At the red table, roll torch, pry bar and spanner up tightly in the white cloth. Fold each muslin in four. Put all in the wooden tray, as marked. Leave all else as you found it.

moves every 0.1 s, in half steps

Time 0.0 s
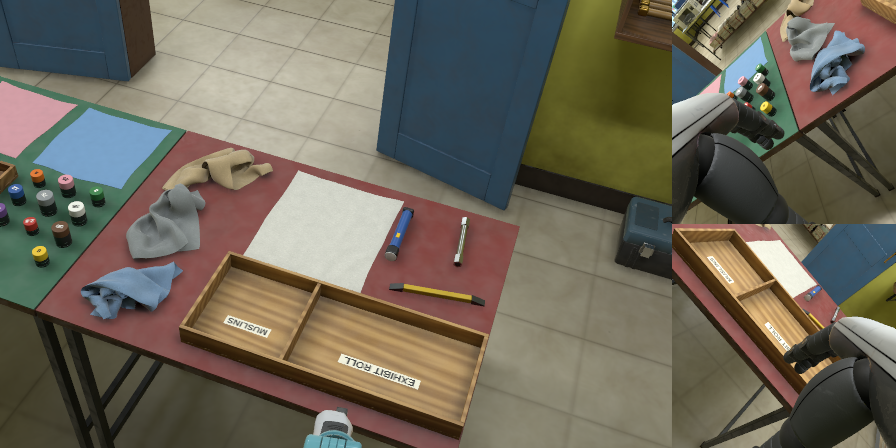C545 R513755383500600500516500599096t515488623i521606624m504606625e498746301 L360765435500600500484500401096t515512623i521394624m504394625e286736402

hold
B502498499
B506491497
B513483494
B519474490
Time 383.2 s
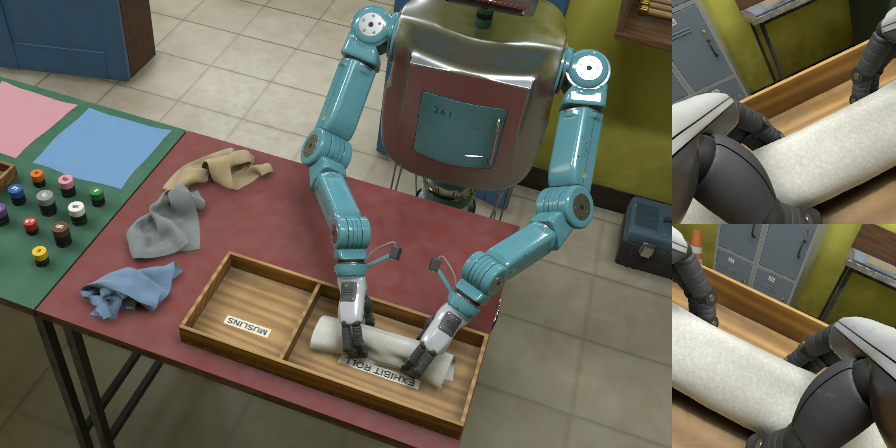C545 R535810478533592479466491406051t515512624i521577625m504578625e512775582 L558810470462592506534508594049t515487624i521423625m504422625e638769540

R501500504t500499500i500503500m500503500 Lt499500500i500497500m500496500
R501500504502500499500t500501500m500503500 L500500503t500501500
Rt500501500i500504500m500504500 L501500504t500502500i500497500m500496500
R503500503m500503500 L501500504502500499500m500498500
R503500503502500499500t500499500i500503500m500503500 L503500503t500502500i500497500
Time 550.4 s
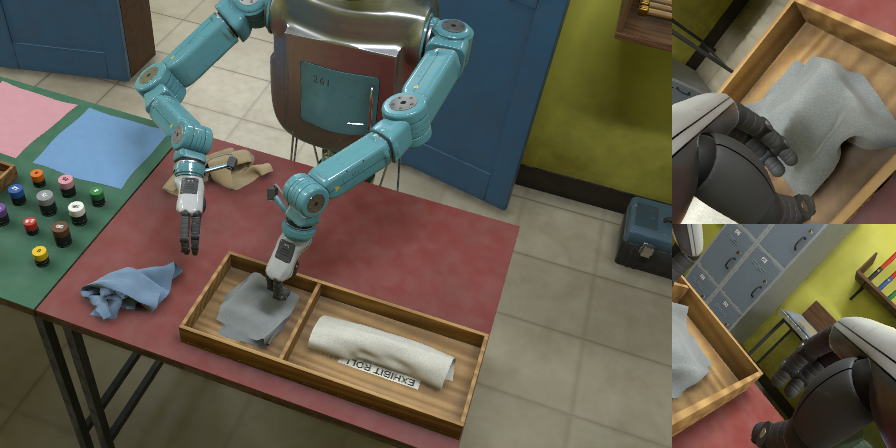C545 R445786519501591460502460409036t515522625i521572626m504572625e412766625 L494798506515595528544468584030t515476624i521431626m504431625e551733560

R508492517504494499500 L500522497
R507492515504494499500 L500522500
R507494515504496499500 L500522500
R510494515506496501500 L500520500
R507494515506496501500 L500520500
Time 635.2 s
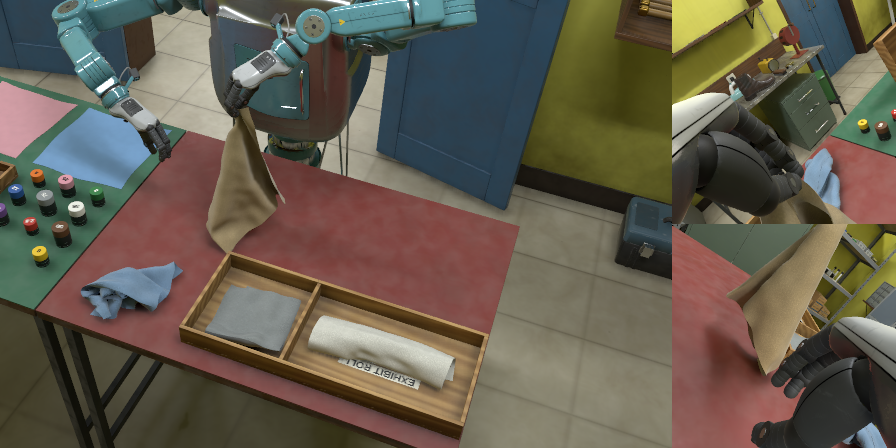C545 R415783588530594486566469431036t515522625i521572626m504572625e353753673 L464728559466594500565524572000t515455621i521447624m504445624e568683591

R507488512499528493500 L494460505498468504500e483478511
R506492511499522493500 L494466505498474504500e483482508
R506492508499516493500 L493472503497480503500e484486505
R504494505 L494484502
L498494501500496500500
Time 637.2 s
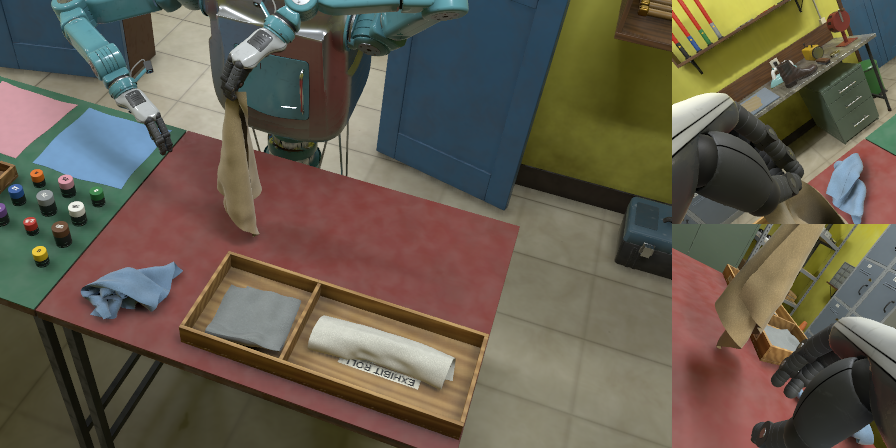C545 R417781590533592481551465421036t515522625i521572626m504572625e351750679 L462719560465593491547526584000t515455621i521447624m504445624e564679593

hold
hold
hold
hold
hold
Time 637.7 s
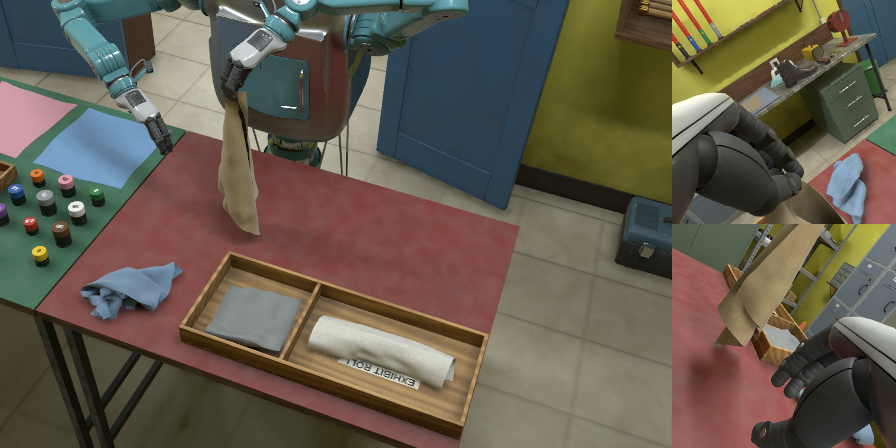C545 R417781590533592481551466421036t515522625i521572626m504572625e351750679 L462719560465593491547526584000t515455621i521447624m504445624e564679593

hold
hold
hold
hold
hold
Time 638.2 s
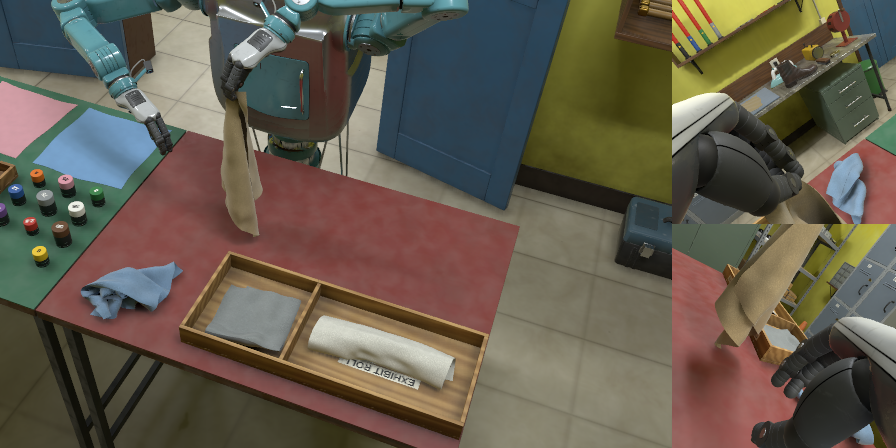C545 R417781590533592481551466421036t515522625i521572626m504572625e351750679 L462719560465593491547526584000t515455621i521447624m504445624e564679593

hold
hold
hold
hold
hold
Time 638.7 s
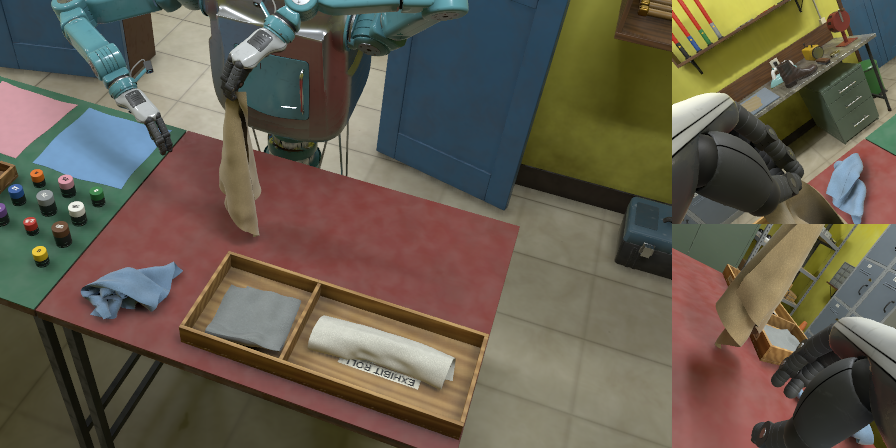C545 R417781590533592481551466421036t515522625i521572626m504572625e351750679 L462719560465593491547526584000t515455621i521447624m504445624e564679593

hold
hold
hold
hold
R502500496503504497500 L502500499500496500500
R504500492507506492500 L503500500500490500500e495500497
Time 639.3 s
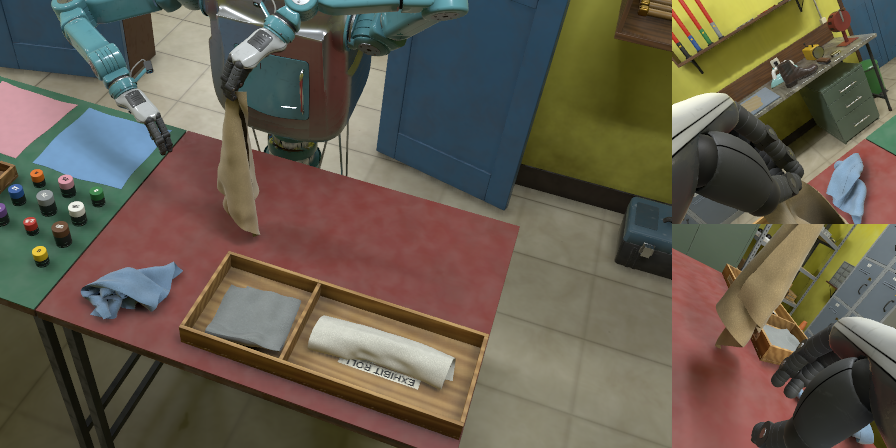C545 R417781590533592481550466420036t515522625i521572626m504572625e352751679 L463719559465593490547526584000t515455621i521447624m504445624e564679593

R503498487510508487500 L503498503500482500500e488502492
R503498487513510484500 L501498504502478499500e482500491
R503498485513510482500 L501498504502476499500e478498492
R503498485515510480500 L503496503500474500500e478498492
R503496485515512480500 L503496503500474500500e477500490
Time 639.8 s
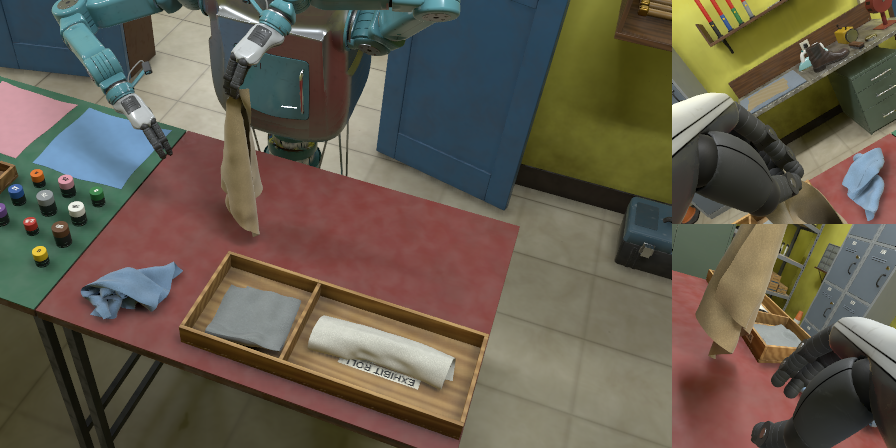C545 R419780587545588488538469413036t515522625i521572626m504572625e352753676 L463719560467593484529526592000t515455621i521447624m504445624e560679591

R503496485513512482500 L503496503499476498500e474500490
R503498485513512482500 L503496503499476498500e473500489
R505498483513510482500 L501498504500476500500e470500488
R505498483515510483500 L503496503500474500500e470500491
R504498486515512483500 L503496503502474499500
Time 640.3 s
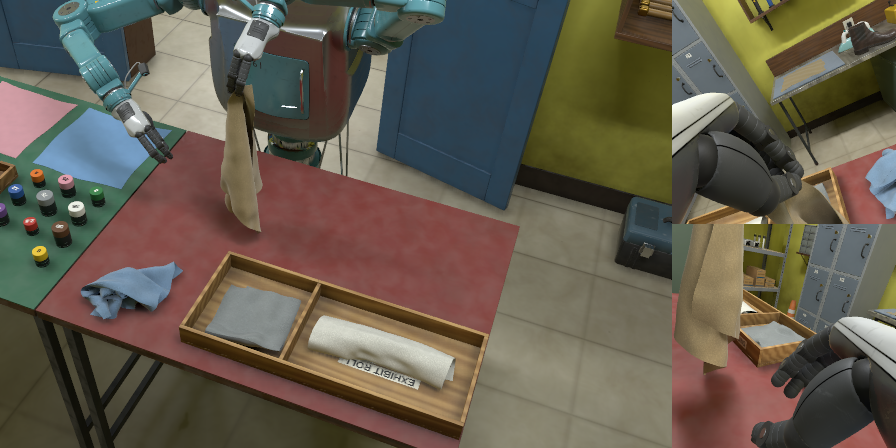C545 R420779583559581494524476406036t515522625i521572626m504572625e354755672 L464718561472593477507526596000t515455621i521447624m504445624e553679588

R504498486513512482500 L503496503502476499500
R504498486513512482500 L502496506500476500500
R506500488511512481500 L503498503499476498500
R507500487508514481500 L501498502499476498500
R508500488505516481500 L503498503500476500500
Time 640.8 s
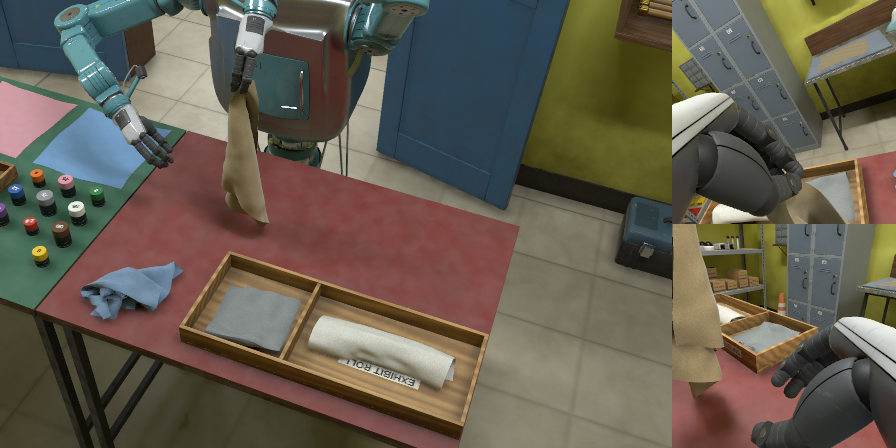C545 R422778579571570495510484402036t515522625i521572626m504572625e355757670 L465717561478593472486526596000t515455621i521447624m504445624e545675590

R510498490504516479500 L503498503500476500500
R509498492502516480500 L503498503500476500500
R508498491502516480500 L501498504500476500500
R510500490505516481500 L501498504500476500500
R510500490505516481500 L501498502499476498500
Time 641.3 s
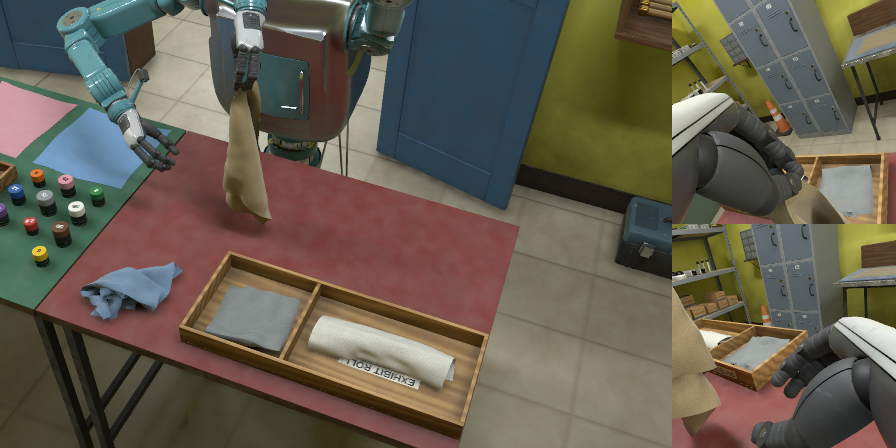C545 R425777576581556486492487401036t515522625i521572626m504572625e356760672 L466716562485593468465526590000t515455621i521447624m504445624e537673593

R510500490505516481500 L501498502499478498500
R510500490504516479500 L503498503500478500500
R510500490502516480500 L503498503500476500500
R511500491503516482500 L503498503500476500500e471490515
R510500490505516481500 L501498502500476500500e472486523
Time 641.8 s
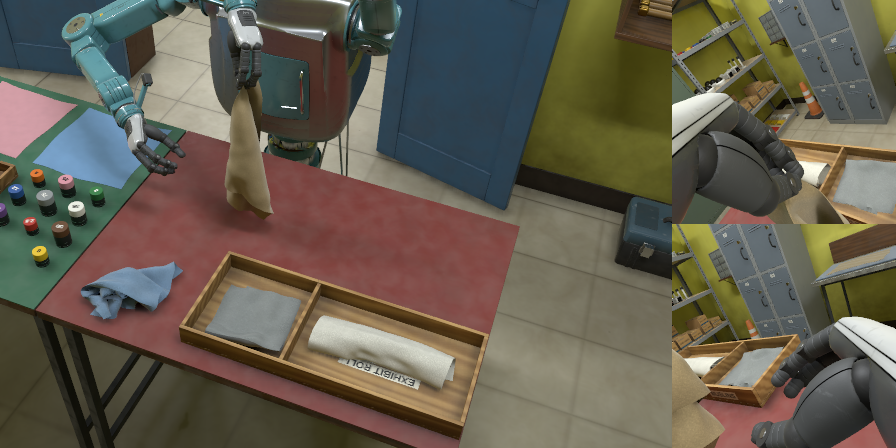C545 R428777573588542476476494403036t515522625i521572626m504572625e358765672 L467716563492593465447526581000t515455621i521447624m504445624e529671596

R511500491505516481500 L501498502500478500500
R509500492503512485500 L501498502500482500500
R506500495501510489500 L501500502500486500500
R502500496
R502500499500502497500
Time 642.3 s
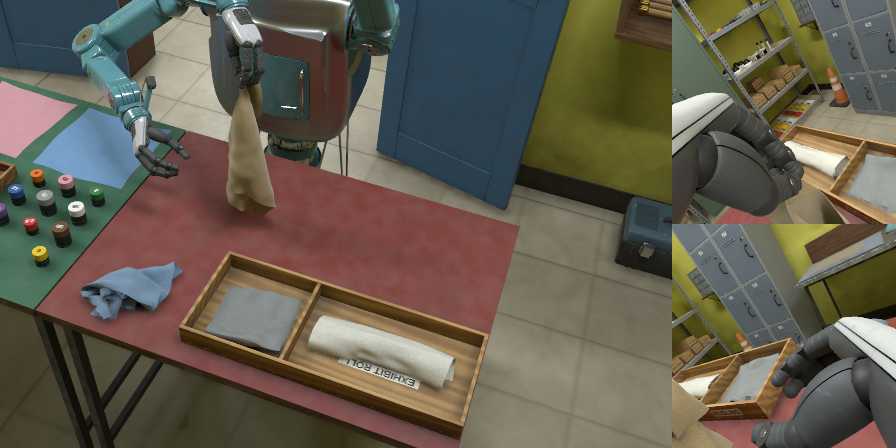C545 R430776571589532468466500406036t515522625i521572626m504572625e362772673 L467716563497593464435526572000t515455621i521447624m504445624e524670598

hold
hold
hold
hold
hold
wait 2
